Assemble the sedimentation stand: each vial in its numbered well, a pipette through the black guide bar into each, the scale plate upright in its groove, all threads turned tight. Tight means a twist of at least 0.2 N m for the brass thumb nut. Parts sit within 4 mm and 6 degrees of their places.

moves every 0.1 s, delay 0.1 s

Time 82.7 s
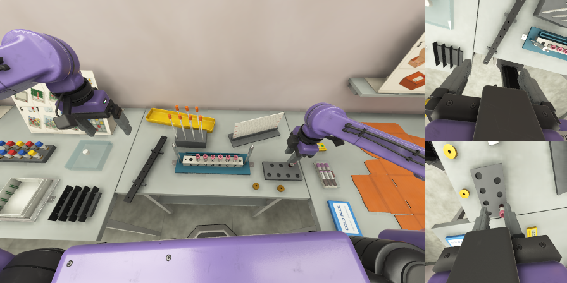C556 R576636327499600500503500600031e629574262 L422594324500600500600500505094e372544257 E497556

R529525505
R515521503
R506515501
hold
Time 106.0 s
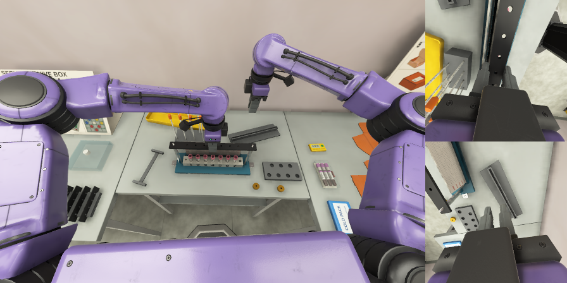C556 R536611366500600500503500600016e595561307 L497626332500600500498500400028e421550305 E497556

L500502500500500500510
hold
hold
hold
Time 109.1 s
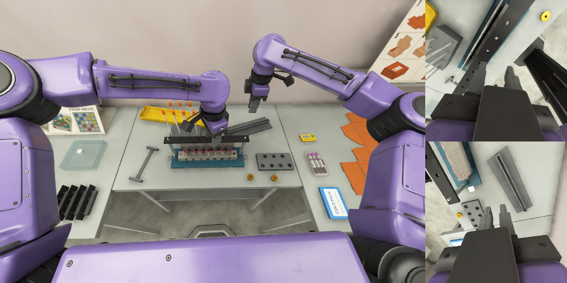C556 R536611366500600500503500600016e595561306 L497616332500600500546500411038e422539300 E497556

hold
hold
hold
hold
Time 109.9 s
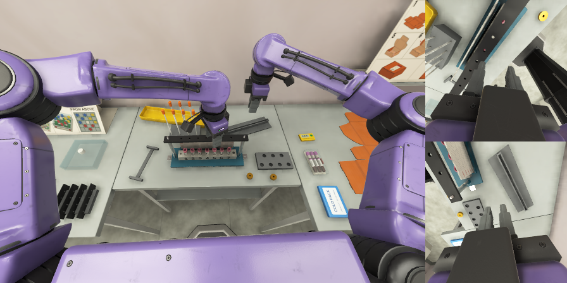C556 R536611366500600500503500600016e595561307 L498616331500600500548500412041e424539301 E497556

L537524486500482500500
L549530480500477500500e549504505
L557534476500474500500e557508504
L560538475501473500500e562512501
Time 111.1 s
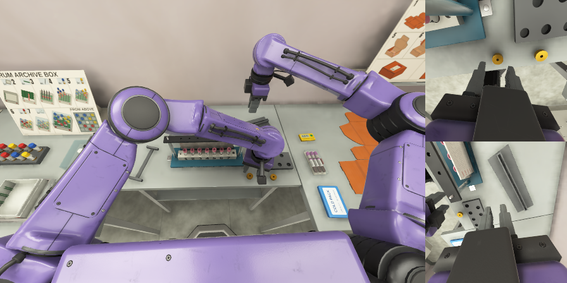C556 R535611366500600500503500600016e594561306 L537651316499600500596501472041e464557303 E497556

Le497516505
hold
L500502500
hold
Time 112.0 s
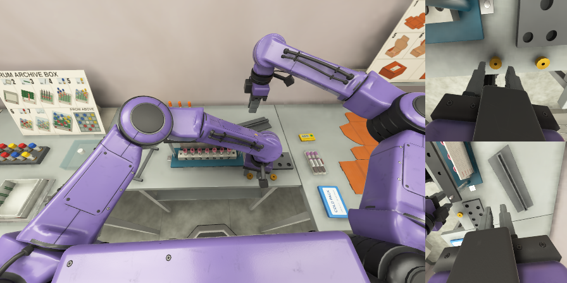C556 R536611366500600500503500600016e594561306 L537655316500600500598500479041e463563304 E497556

L499523501e496528505
L499520501
L500514500500499500500
L500507500
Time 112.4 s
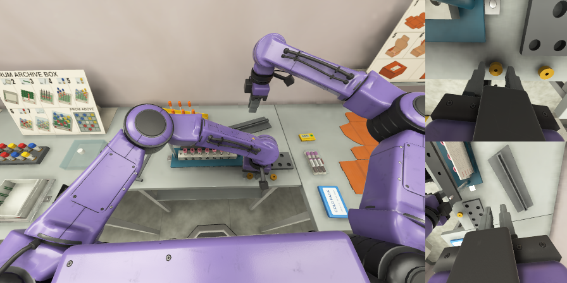C556 R536611366500600500503500600016e594561306 L537661316500600500599500486041e462569306 E497556

hold
hold
L500500500500500500477
hold
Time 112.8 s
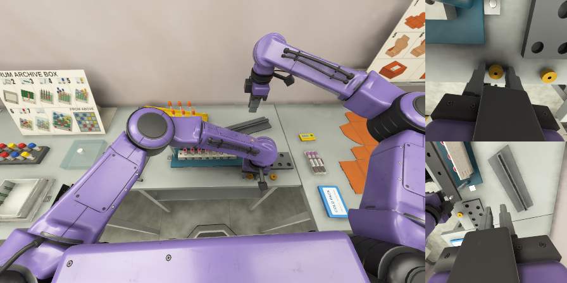C556 R536611366500600500503500600016e594561306 L537662316500600500599500486036e462570306 E497556

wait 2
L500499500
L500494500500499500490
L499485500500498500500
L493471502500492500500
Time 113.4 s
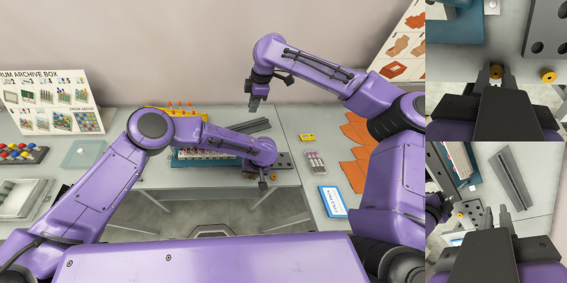C556 R536611366500600500503500600016e594561306 L537662316500600500599500486025e462569306 E497556

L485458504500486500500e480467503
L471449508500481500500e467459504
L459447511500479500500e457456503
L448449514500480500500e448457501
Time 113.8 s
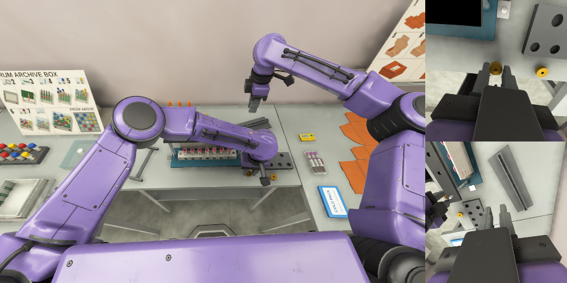C556 R535611366500600500503500600016e594561306 L532650318500600501600500500019e454558307 E497556

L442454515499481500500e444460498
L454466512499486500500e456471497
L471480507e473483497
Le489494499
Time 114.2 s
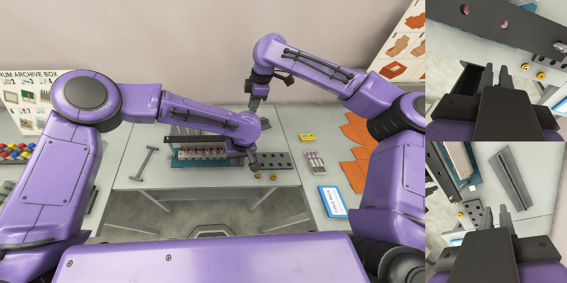C556 R536611366500600500503500600016e595561306 L517636322501600500598499519015e440548306 E497556

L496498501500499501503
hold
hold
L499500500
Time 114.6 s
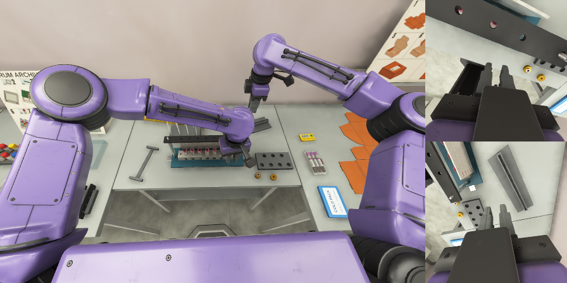C556 R535612366500600500503500600016e594561306 L515635323500600500598500521018e439548306 E497556

R500500498500501500510 L499500499500499499522
R501502493500504500500 L497501497500495494500
R504504485500510500500 L494503495499489487500
R507509470500519500500 L491504493498481478500
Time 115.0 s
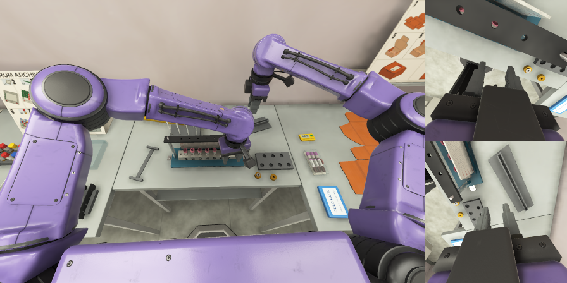C556 R536612365500600500505500600026e596561306 L514636322503600500597497523040e436547306 E497556

R509513455500527500500 L489505492496475472500e438509497
R512518441500534500500e537499471 L489504492493472467500e431516494
R514523433500539500500e539502467 L491503492491471465500e429522490
R515528430499542500500e538505465 L492501493488471464500e430529486
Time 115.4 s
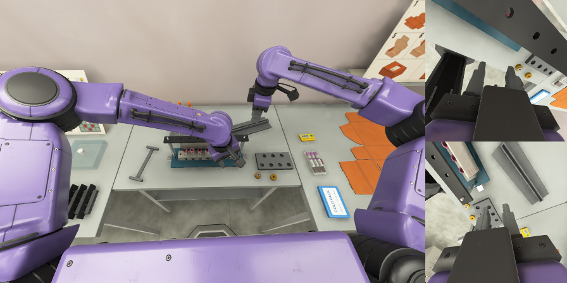C556 R539616352500600501532499595026e606560298 L511637320531595501584472547040e417551305 E497556

R515533431499545501500e534507465 L493501493485472464500
R513538436499547501500e529510468 L493500495482474464500
R511542442499548501500e525512471 L492500495480476463500
R509546451499549500500e519515478 L491499496477478463500
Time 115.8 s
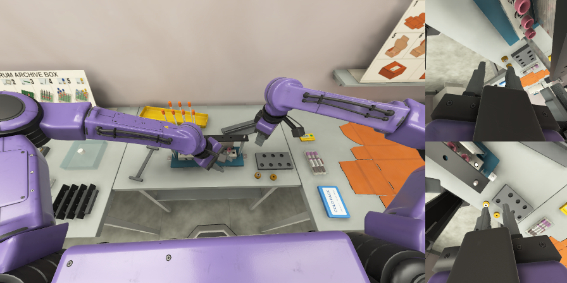C556 R543626332500600501572500570026e616563288 L509637318564577501552455573040e397563299 E497556

R508548460499549500500 L490499497476480463500
R506550470499547500500 L488499498474483464500e455587450
R504549479499544500500 L486501499473485465500e467586445
R502544487500535500500 L484501500472488465500e478581442
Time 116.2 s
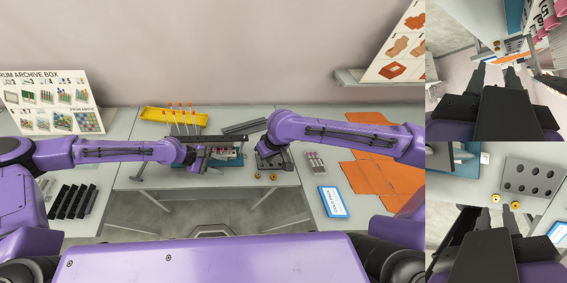C556 R546641320500600500597500525026e619567284 L507637317588547501518464591040e382588286 E497556

R501536493500526500500 L483501500472490465500e488573443
R501525497500515500500 L481500501474493467500e496560450
R501515499500508500500 L482500501478495471500
L486499501485497479500
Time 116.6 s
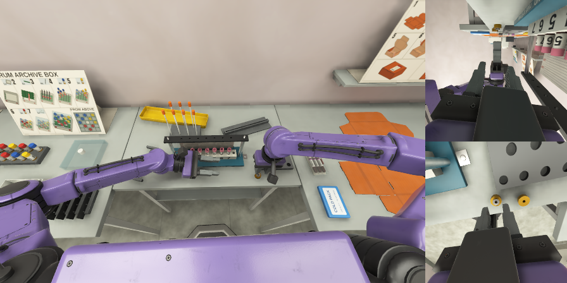C556 R546652317500600500600500498026e619570285 L501638316599515501500489599040e380607270 E497556

L492499501
L497499501496499493500
hold
hold
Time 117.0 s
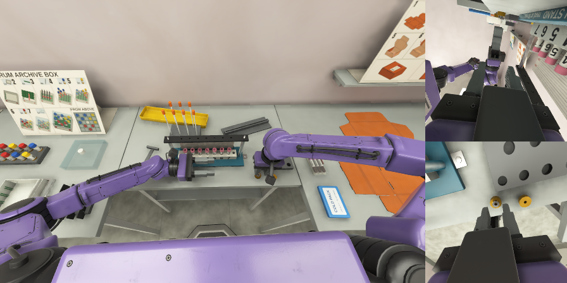C556 R546653317500600500600500496026e619570285 L499638317600501503497500600040e380611267 E497556

hold
hold
R499505500500500500495
R500511500
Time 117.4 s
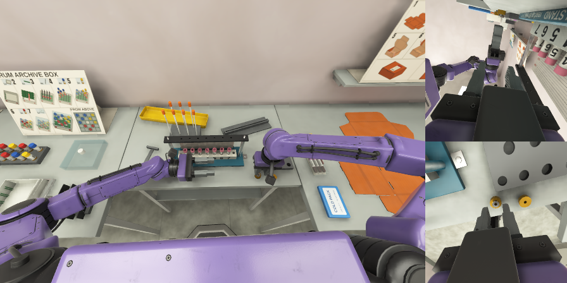C556 R546653317500600500600500496023e619570285 L499638317600500503497500600040e380612267 E497556

R500518500
R500521501
R500519501
R500515500
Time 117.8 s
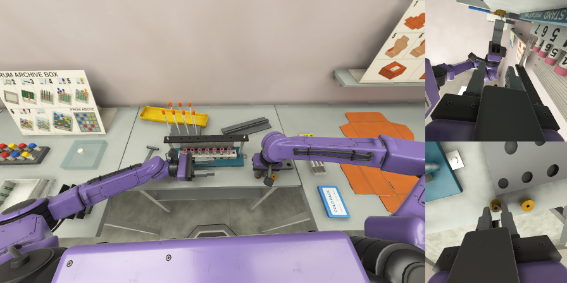C556 R546658317500600500600500496021e618572286 L499638317600500503497500600040e380612267 E497556

R500509500
hold
hold
R500500500500500500479
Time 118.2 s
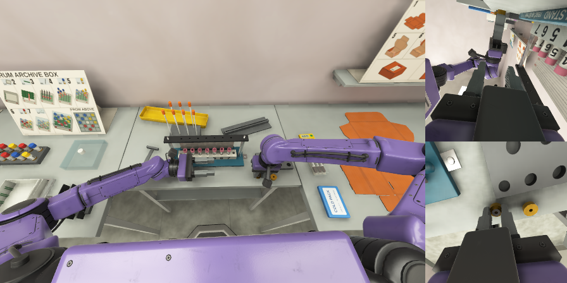C556 R546661318500600500600500496021e617573288 L499638317600500503497500600040e380612267 E497556

hold
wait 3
R500496500
R500492500
R500488500
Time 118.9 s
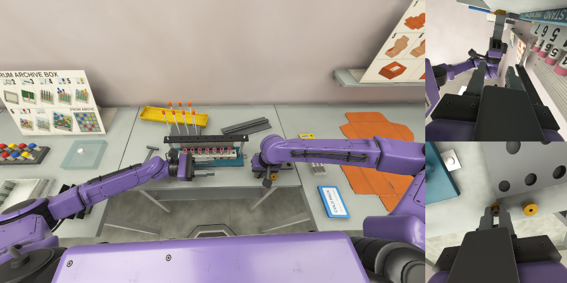C556 R546661318500600500600500496015e617572287 L499638317600500503497500600040e380612267 E497556

R500487500
R500489500
R500493500
hold
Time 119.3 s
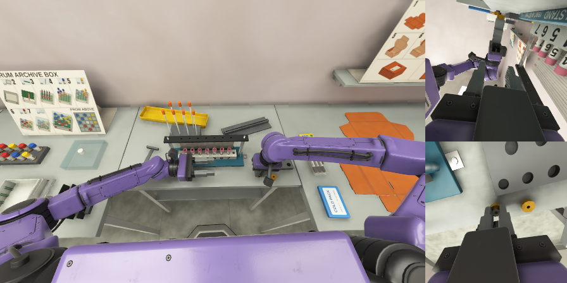C556 R546657318500600500600500496015e618571287 L499638317600500503497500600040e380612267 E497556

hold
hold
R499493500500500502500
R497487500500500505500
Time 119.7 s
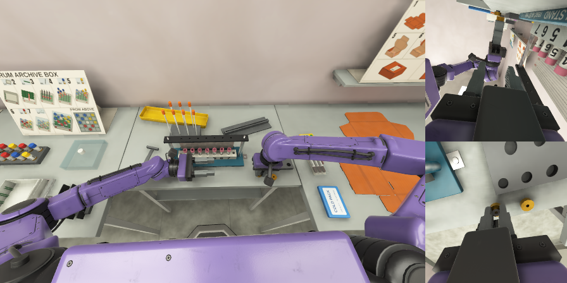C556 R546656317500600500600500496015e618571286 L499638317600500503497500600040e380612267 E497556

R492481500500499511500
R487479499500499518500
R483481499500499523500
R480483500500499525500
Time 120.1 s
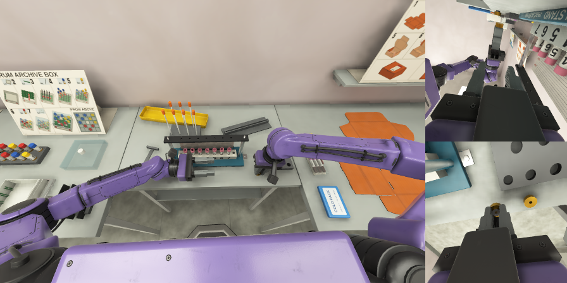C556 R543651317485599500599515497015e622571280 L499638317600500503497500600040e380612267 E497556

R478486500500499526500
R478488500500499526500
R478490500500499527500
R479491501500499527500
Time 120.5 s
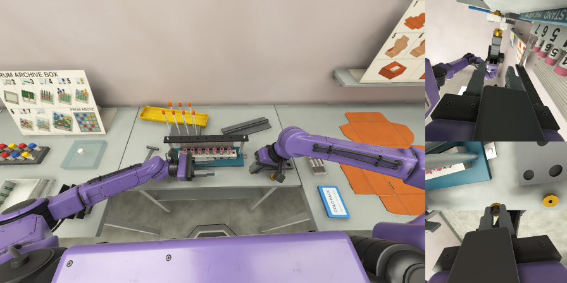C556 R537647317462592499592538498015e625573274 L499638317600500503497500600040e380612267 E497556

R479492500500499527500
R479492500500499526500
R479492499500499526500
R480492500500500526500
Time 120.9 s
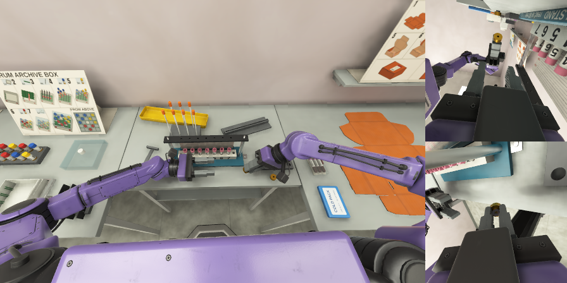C556 R530644317435576498576565499015e627576268 L499638317600500503497500600040e380612267 E497556

R480493500500500527500
R481493500501500527500
R481493501501500527500
R481493501501500526500e497516504
